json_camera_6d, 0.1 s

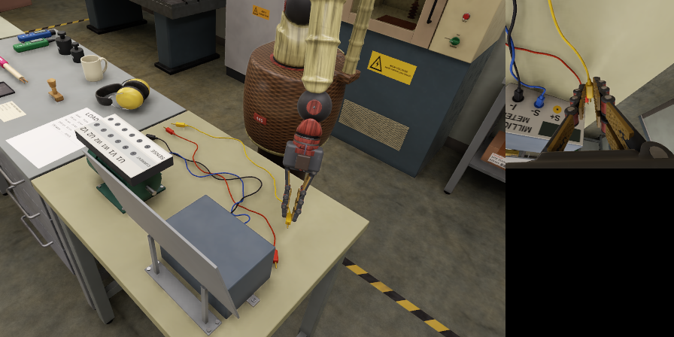R 99 111 937, -18 94 29, 98 20 -7, 13. Camera 757, 7 -76 -65
{"arm": {"position": [0.099, 0.111, 0.937], "rotation": [0.123, -0.274, 0.954, 0.977, 0.204, -0.067], "gripper": 0.013}}

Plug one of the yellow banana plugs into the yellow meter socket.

{"arm": {"position": [0.075, 0.114, 0.926], "rotation": [0.366, -0.232, 0.901, 0.896, 0.349, -0.274], "gripper": 0.000}}
